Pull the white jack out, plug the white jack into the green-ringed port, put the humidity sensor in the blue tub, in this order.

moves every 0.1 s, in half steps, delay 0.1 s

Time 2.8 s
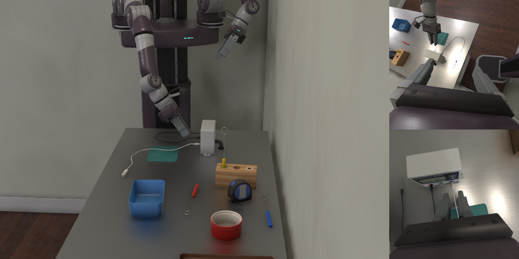C521 R494684714557582491494493400021e448582762 L525624776446577465484531594094e541517821

hold
R503502503497502507500
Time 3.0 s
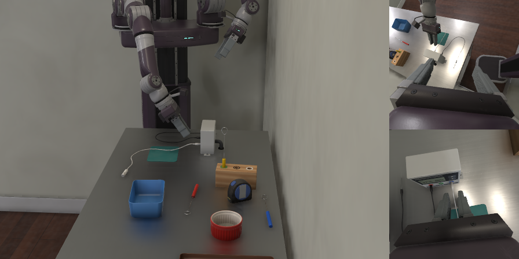C521 R494684714557582491494493400021e448583762 L525624775446577465484531594094e541517821

R509508504494504519500
R516514504491504529500
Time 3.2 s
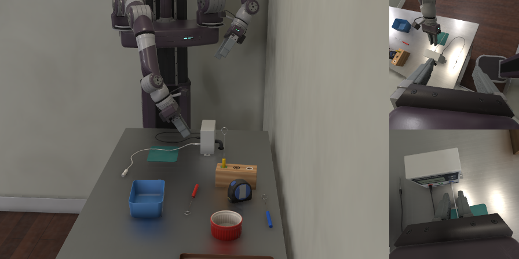C521 R494684714553584489493492401021e449582762 L525624775446577465484531594094e541517821

R518514503488506534500
R520514504488506536500
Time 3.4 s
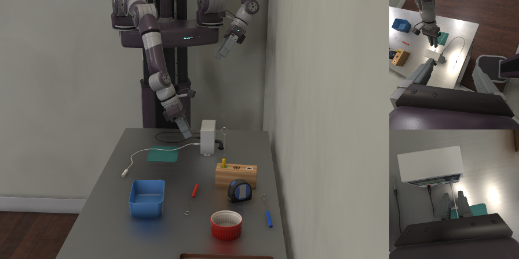C521 R497687715540590485492487401021e456581765 L525624775446577465484531594094e541517821

R520514504490506537500
R521516502489506532500
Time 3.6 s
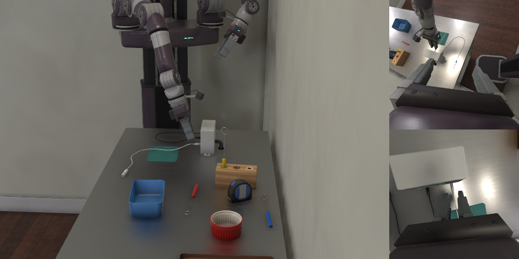C521 R498688715531593482493483402021e459581766 L525624775446577465484531594094e541517821

R520522499489506528500
R512526496492504520500
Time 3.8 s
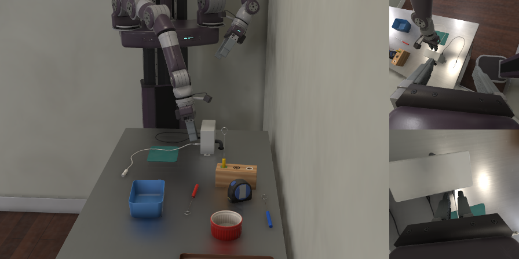C521 R501691715520596478493479403021e464583768 L525624775446577465484531594094e541517821

R505528493496502511500
R500520494
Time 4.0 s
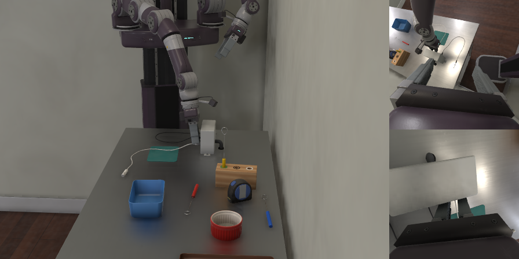C521 R502694714513596476493476403021e468588770 L525624776446577465484531594094e541517821

R498510499
R497500501
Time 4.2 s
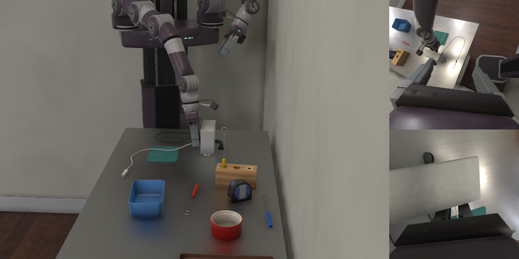C521 R502696714512596475493476403021e468592771 L525624775446577465484531594094e541517821

hold
hold
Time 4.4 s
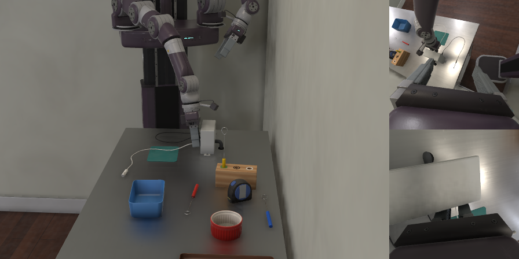C521 R502696714512596475493476403021e468593771 L525624775446577465484531594094e541517821

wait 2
R497496503
hold
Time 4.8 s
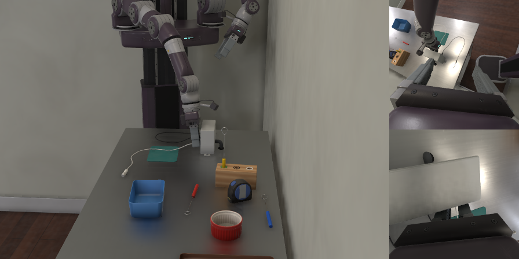C521 R502696714512596475493476403021e468593771 L525624775446577465484531594094e541517821

hold
hold
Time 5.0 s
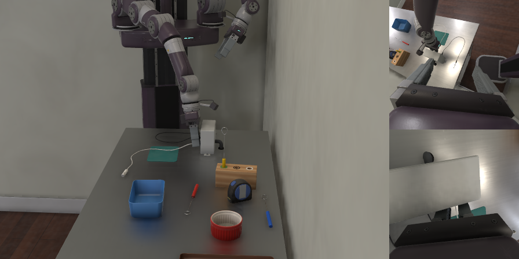C521 R502696714512596475493476403021e468592771 L525624775446577465484531594094e541517821

R497498501500500500479
hold
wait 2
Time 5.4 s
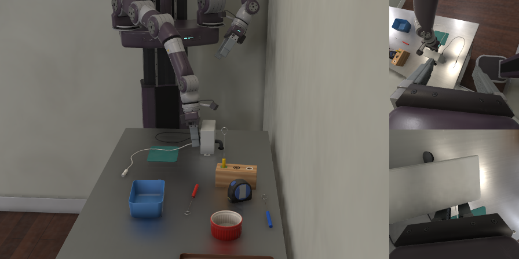C521 R502696714512596475493476403021e468592771 L525624775446577465484531594094e541517821

hold
hold
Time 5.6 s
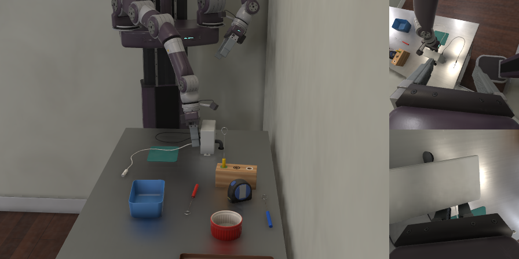C521 R502696714512596475493476403018e468592771 L525624775446577465484531594094e541517821

hold
hold
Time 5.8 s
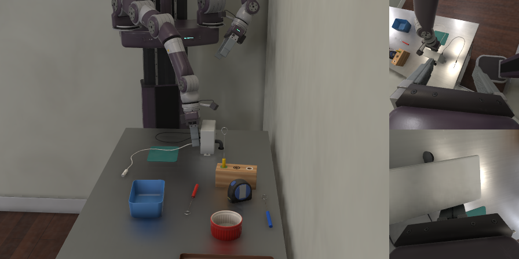C521 R502696714512596475493475403006e468592771 L525624776446577465484531594094e541517821

hold
hold
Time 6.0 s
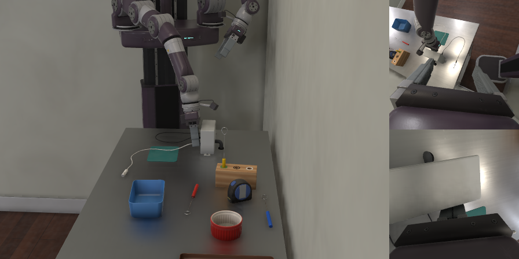C521 R502696714512596475493476403006e468592771 L525624775446577465484531594094e541517821

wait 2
R488496502
R479496504
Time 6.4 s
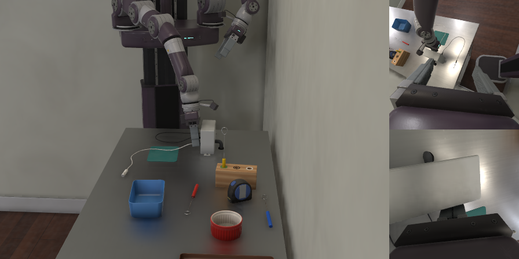C521 R502696714512596475493476403006e468592771 L525624775446577465484531594094e541517821

R467496508
R460496514
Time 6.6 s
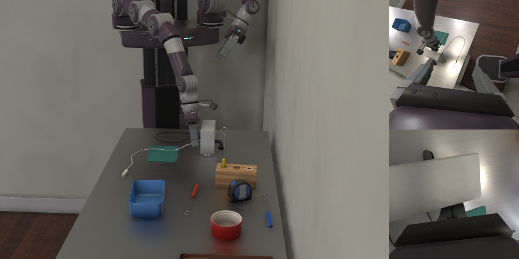C521 R501696714513596475493476403006e467591771 L526624775446577465483531594094e541517821

R474496533
R492498546
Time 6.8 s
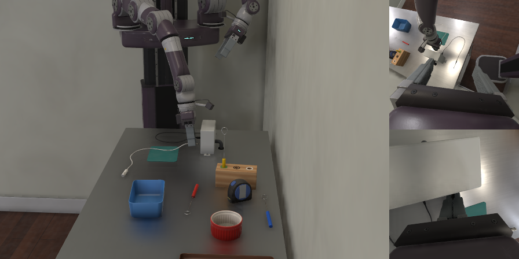C521 R497695715512596475493475403006e466588769 L525624775446577465484531594094e541517821

R510498541
R515500521
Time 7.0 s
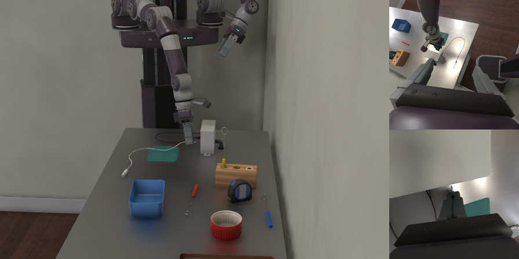C521 R495695719513596475493475403006e467584770 L525623775446577465484531594094e541517821

R509500510
hold
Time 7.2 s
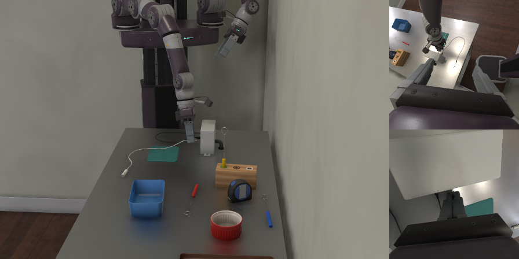C521 R497695722512596475493475403006e468583771 L525624776446577465484531594094e541517821

hold
hold
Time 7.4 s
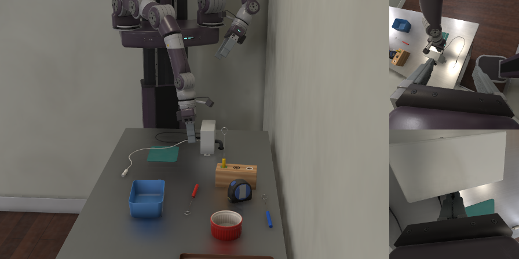C521 R498696722512596475493476403006e469583771 L525624775446577465484531594094e541517821

R499498502
hold
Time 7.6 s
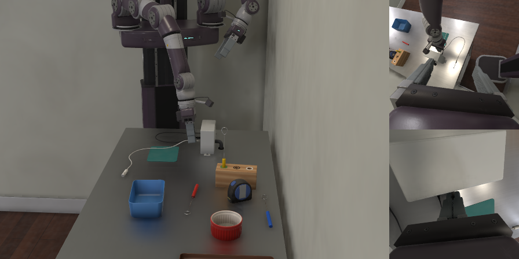C521 R498696722512596475493476403006e469583771 L525624775446577465484531594094e541517821

hold
R499498502
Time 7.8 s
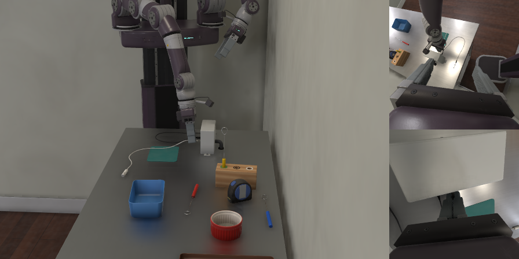C521 R498696722512596475493476403006e469583771 L525624775446577465484531594094e541517821

R502498501
R504498501
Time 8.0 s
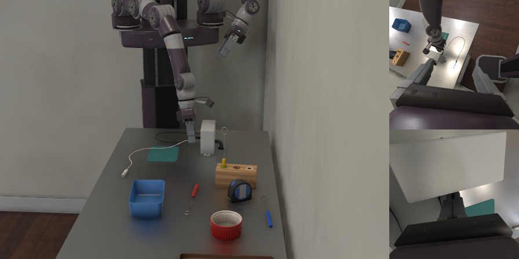C521 R498696722512596475493476403006e469583771 L525624775446577465484531594094e541517821

R508498501
R511498500
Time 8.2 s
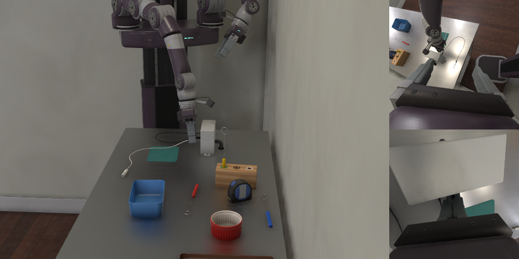C521 R499696722512596475493476403006e469584771 L525624775446577465484531594094e541517821

R511498500
R510498502
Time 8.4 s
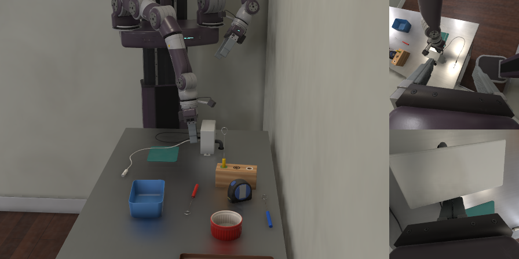C521 R500696722512596475493476403006e470585772 L525624775446577465484531594094e541517821

R513498501
R513498501
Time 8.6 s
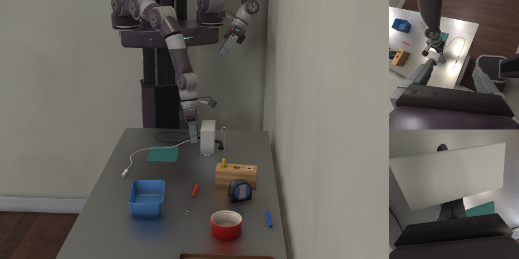C521 R501696722512596475493476403006e470585772 L525623775446577465484531594094e541517821

R513498499
R517498500
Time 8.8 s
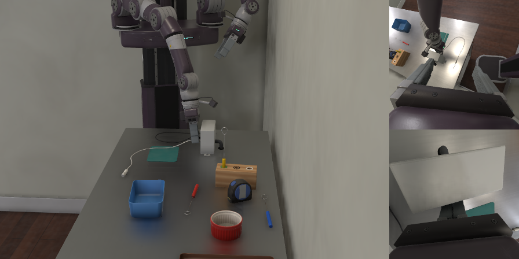C521 R501696722511596475493476403006e470585772 L525623775446577465484531594094e541517821

R520498499
R524498499
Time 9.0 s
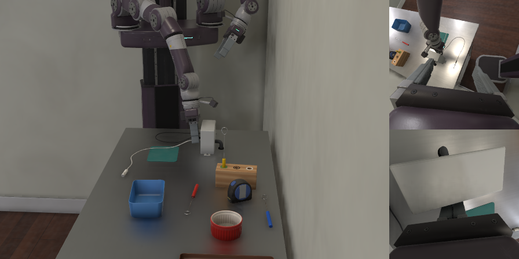C521 R501696722511596475493476403006e471586772 L524623775446577465484531594094e541517821

R527498498
R524498499
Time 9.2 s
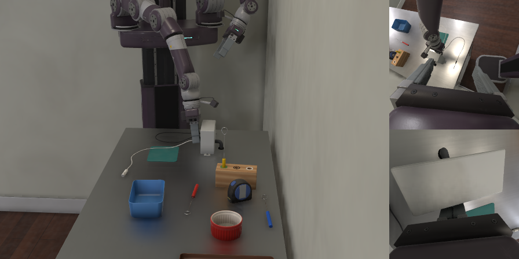C521 R502696722511596475493476403007e471587773 L524623775447577465484531594094e541517820

hold
hold
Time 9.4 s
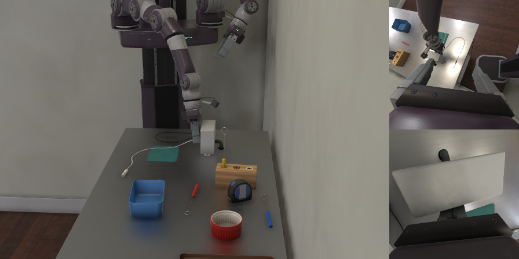C521 R502696722511596475493476403006e471587773 L524623775446577465484531594094e541517820

R506498500
R493498501
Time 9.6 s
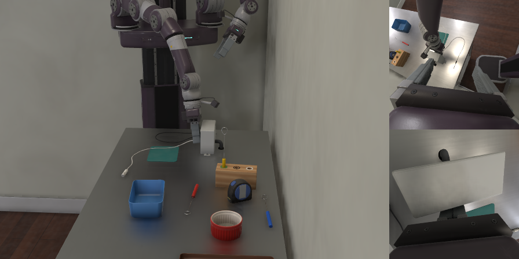C521 R502696722511596475493476403006e471587773 L524623775447577465484531594094e541517820

R492496503
R492496503
